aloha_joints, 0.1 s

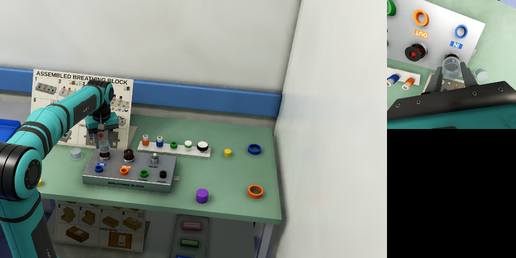R joints 19 -8 113 0 75 -34, 535 -166 911, 0 0 -100, -26 97 0, 41. Base. Camera -713 -251 1845, 80 -17 -57, -16 -98 5
[0.336, -0.146, 1.979, 0.000, 1.305, -0.595, 0.37, 0.000, 0.000, 0.000]

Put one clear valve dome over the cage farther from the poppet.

[0.336, -0.142, 2.001, 0.000, 1.279, -0.595, 0.33, 0.000, 0.000, 0.000]
